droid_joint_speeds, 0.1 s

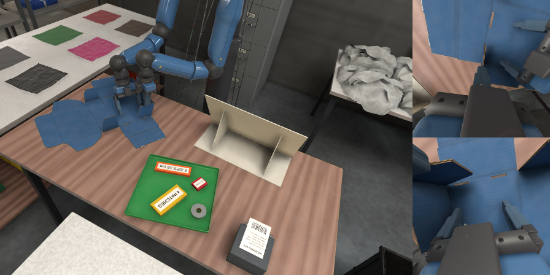R joints -26 15 73 23 -79 -70, 468 70 19, -3 41 -91, 100 7 0, 94. L joints -12 -2 111 0 -109 16, 407 144 98, 0 0 -100, 7 -100 0, 0. Torso joints 730. Base. Camera 760 1061 863, -45 -55 -70, -84 52 12

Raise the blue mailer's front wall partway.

[0.00, 0.00, 0.00, 0.00, 0.00, 0.00, 0.00, 0.07, 0.24, -0.46, 0.00, 0.22, -0.07, 1.00, 0.000, 0.000, 0.000, 0.00]
